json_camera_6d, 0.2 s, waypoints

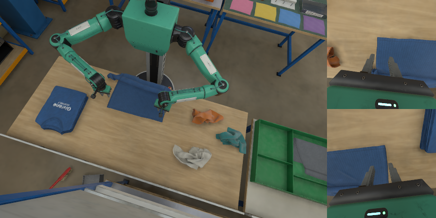R -430 -104 1241, -7 37 93, -98 -21 1, 39. L -12 11 1228, -8 37 92, -93 -36 7, 39. Base. Camera 2123, 8 -37 -93
{"right": {"position": [-0.430, -0.104, 1.241], "rotation": [-0.197, 0.905, -0.376, -0.978, -0.209, 0.008], "gripper": 0.039}, "left": {"position": [-0.012, 0.011, 1.228], "rotation": [-0.359, 0.854, -0.376, -0.930, -0.362, 0.067], "gripper": 0.039}, "base": [0.000, 0.000, 0.000]}

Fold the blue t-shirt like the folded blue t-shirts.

{"right": {"position": [-0.431, -0.097, 1.260], "rotation": [-0.197, 0.905, -0.376, -0.978, -0.210, 0.008], "gripper": 0.039}, "left": {"position": [-0.014, 0.019, 1.246], "rotation": [-0.359, 0.854, -0.377, -0.930, -0.362, 0.067], "gripper": 0.039}, "base": [0.000, 0.000, 0.000]}
